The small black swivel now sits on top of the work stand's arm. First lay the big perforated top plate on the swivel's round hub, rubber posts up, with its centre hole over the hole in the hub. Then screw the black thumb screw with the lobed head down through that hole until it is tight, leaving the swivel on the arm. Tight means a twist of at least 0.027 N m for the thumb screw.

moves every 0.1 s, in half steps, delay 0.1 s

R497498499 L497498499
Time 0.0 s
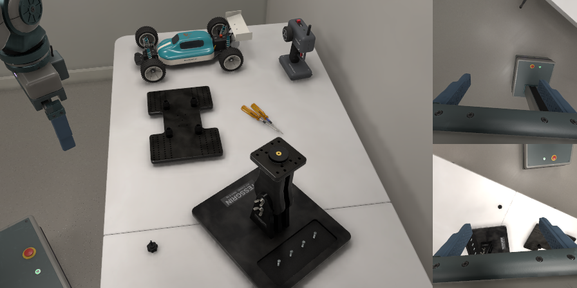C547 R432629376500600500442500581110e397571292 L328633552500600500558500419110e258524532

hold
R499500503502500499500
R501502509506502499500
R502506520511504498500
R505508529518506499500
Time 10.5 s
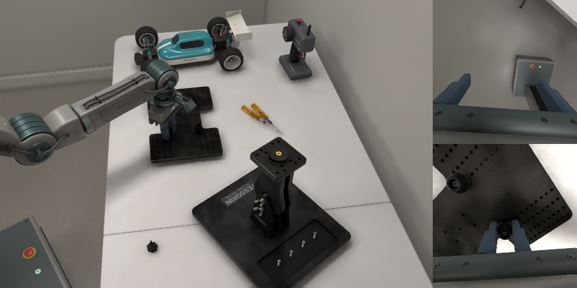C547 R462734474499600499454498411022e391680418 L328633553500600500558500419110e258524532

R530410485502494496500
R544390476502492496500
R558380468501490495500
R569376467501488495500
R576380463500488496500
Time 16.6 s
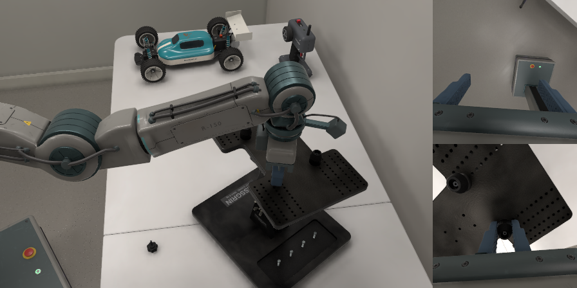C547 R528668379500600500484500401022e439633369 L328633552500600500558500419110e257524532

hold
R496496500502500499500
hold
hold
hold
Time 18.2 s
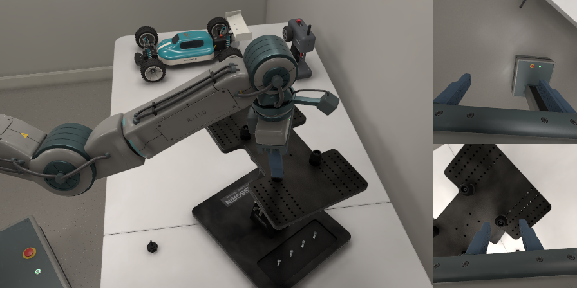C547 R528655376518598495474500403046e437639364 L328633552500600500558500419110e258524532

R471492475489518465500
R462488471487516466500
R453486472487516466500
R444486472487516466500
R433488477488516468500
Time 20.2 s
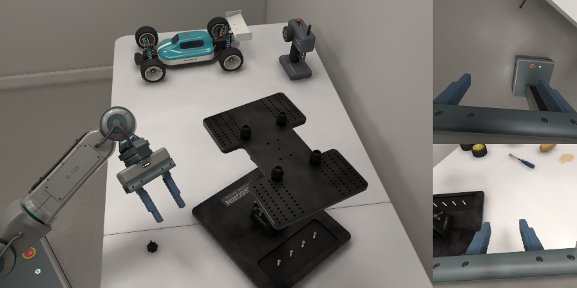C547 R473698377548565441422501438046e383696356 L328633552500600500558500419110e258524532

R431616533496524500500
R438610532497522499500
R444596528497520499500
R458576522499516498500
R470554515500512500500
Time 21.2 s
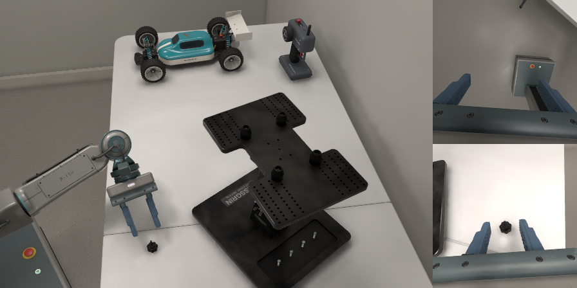C547 R457728386534562429410500456046e364703373 L328633553500600500558500419110e258524532

hold
hold
R501500497
R502502496
R504502495
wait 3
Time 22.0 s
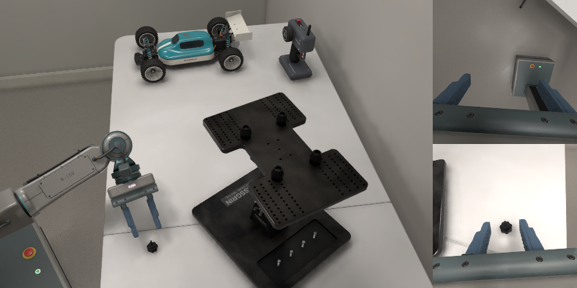C547 R457729386534562429410500456046e365703372 L328633553500600500558500419110e258524532

R499500498
R500506493
R505514488
R508528479
R511540475
R509544476
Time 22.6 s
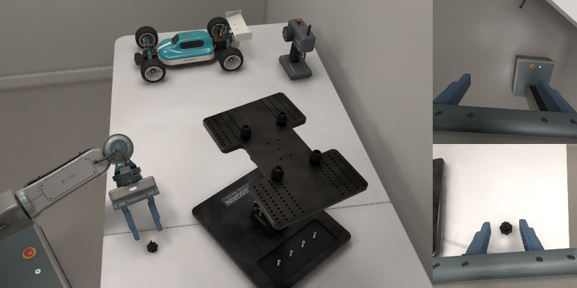C547 R458731384534562430410500456046e365703371 L328633553500600500558500419110e258524532

R506540483
R503528489
R501518495
hold
R499502498
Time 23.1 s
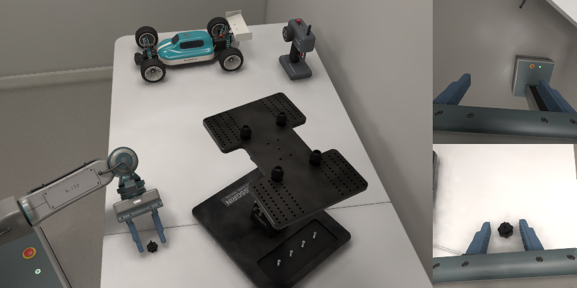C547 R459738381534562429410500456046e366703369 L328633553500600500558500419110e258524532

hold
R499498498500500500460
R499498498500500500460
R499498498500500500460
hold
R499498498500500500467
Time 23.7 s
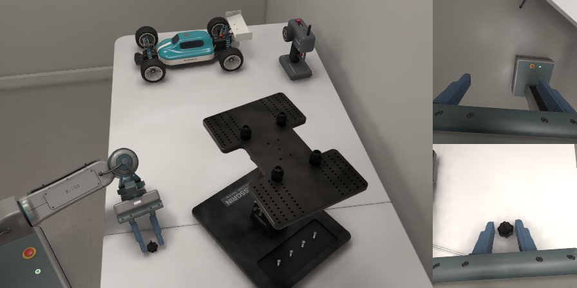C547 R459739381534562429410500456026e366703369 L328633553500600500558500419110e258524532

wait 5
R499494498503500501500
R497492499509500504500
R499490498518500508500
R499490498528500512500
R499492498535502517500
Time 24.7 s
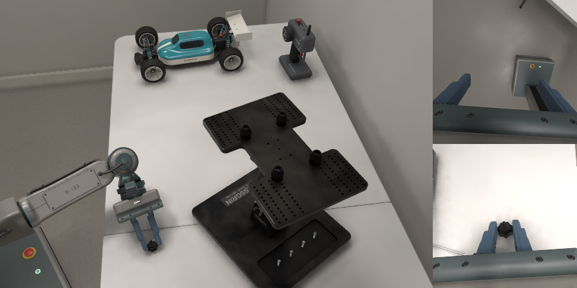C547 R459738381533565432410500456025e366703367 L328633553500600500558500419110e258524532

R498492501539500519500
R498494501542500520500
R498494501542500520500
R498496501542500520500
R498496501540500521500
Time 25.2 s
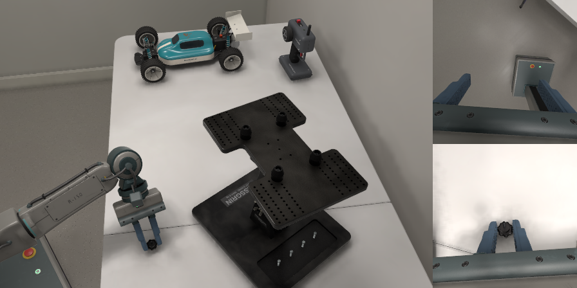C547 R459737381524584451410500456025e373700356 L328633552500600500558500419110e258524532

R498496501540500521500
R498496501540500521500
R498496501542500520500
R498498501542500520500
R497498502542500520500
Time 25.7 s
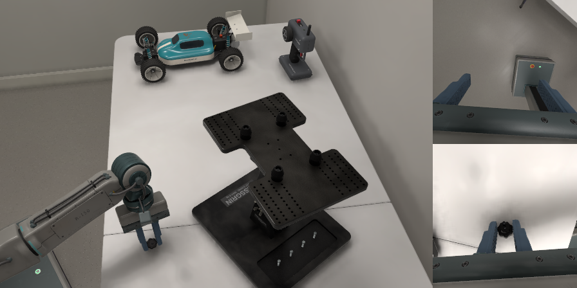C547 R459737382511597477410500456025e380694342 L328633552500600500558500419110e258524532

R497498502542500520500
R497498502544500520500
R497498502544500520500
R497498502544500520500
R497500502544502520500
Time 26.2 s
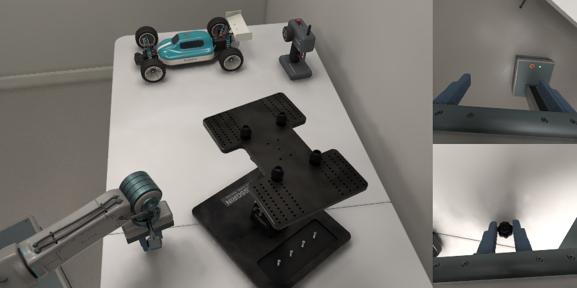C547 R459737382497600506410500456025e386685328 L328633552500600500558500419110e258524532

R498500501545502522500
R498500501545500522500
R498500501544500520500
R497502502544500520500
R498504501541500518500
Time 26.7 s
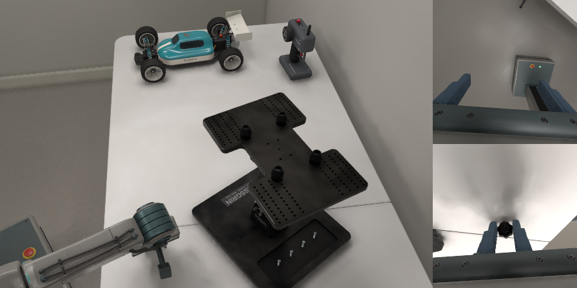C547 R458738383482592536410499456025e389679321 L328633552500600500558500419110e258524532

R498506501537502516500
R498506501525500511500
R498504501516500507518
R498502501
hold
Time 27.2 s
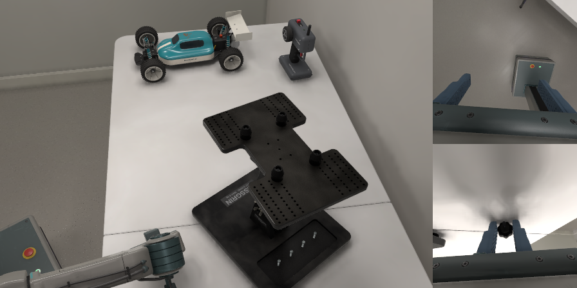C547 R459739383473579555410500456025e390678320 L328633552500600500558500419110e258524532

hold
hold
hold
R497496499496500498500
R497494499491500496500
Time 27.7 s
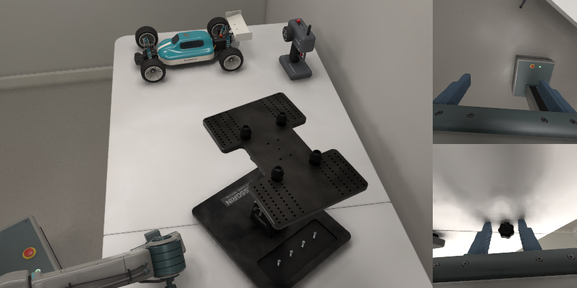C547 R459740383473578556410500456043e390678321 L328633552500600500558500419110e258524532

R497494499481500491500
R498494501471500487500
R497494499465500483500
R498494501461500481500
R499494498457500479500
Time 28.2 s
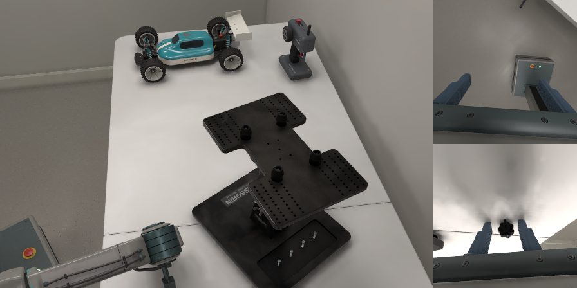C547 R458739383478587545410500456043e389678320 L328633552500600500558500419110e258524532

R500496500455500478500
R500496500455500478500
R500496500455500478500
R500496500456500477500
R499496498457500479500
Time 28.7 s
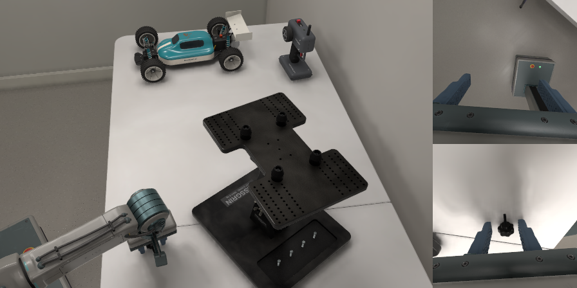C547 R458739383492598516410500456043e386683326 L328633552500600500558500419110e258523532

R499496498457500479500
R499496498457502479500
R499496498458502480500
R498496501458500480500
R498496501458500480500
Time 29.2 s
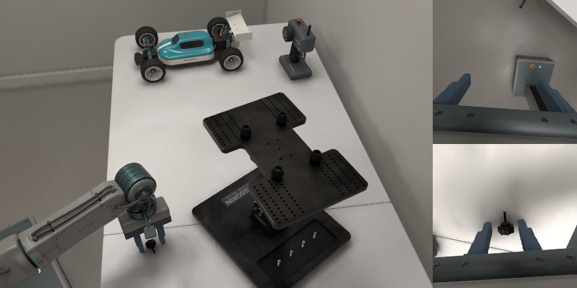C547 R459739383507599487410500457043e381692338 L328633552500600500558500419110e258524532

R497496499458500480500
R499496498458500480500
R499496498458500480500
R499496498458500480500
R499496498458500480500
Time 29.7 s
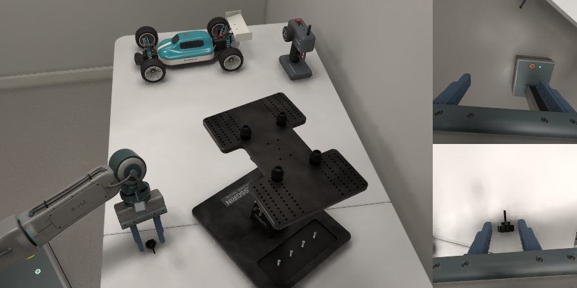C547 R458738383519590460410500457043e375699353 L328633552500600500558500419110e258524532

R499496498457500479500
R499498498457500479500
R497498499458500480500
R497498499461500481500
R498498501470500485500
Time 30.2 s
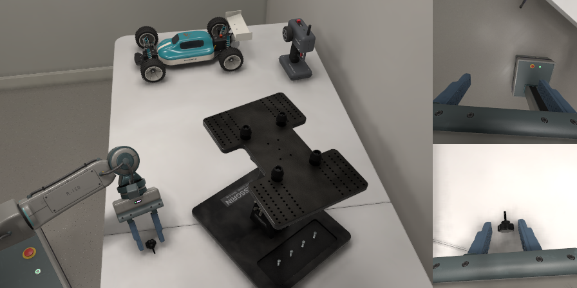C547 R458738383530571436410500457043e367703366 L328633553500600500558500419110e258524532

R500500500480500489500
hold
hold
R499498498497500499500
hold
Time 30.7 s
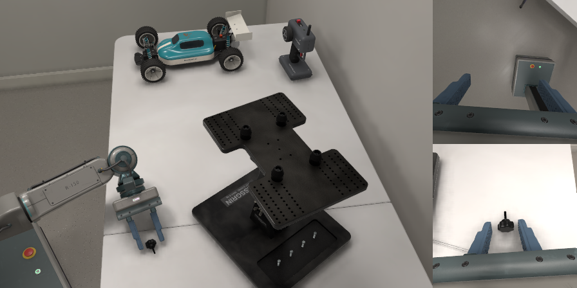C547 R458739383535558427410500457043e364703372 L328633553500600500558500419110e258524532

hold
hold
R499498498500500500460
R499498498500500500460
R499498498500500500460
R499498498500500500462
